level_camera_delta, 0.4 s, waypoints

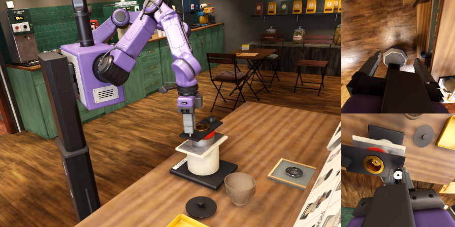R 32 414 874, 0 100 0, -29 0 -96, 23. L 53 380 1591, 0 100 0, 52 0 -85, 94. Base. Camera 633, -3 38 93, 100 8 0

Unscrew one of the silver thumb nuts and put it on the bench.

R499485500500501500477 L500500500 B500500500
